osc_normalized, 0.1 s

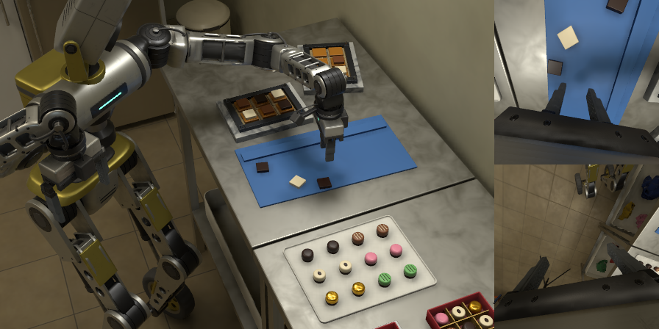R 329 -289 315, 0 0 -100, 0 100 0, 110. L 514 311 70, 0 0 -100, -72 69 0, 39. Base. Camera 1203 -876 1329, -45 57 -69, 81 59 -4

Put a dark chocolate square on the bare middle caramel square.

[0.000, 0.000, 0.000, 0.000, 0.000, 0.000, -1.00, 0.047, -0.090, -0.027, 0.000, 0.001, 0.005, 0.28, 0.000, 0.000, 0.000]
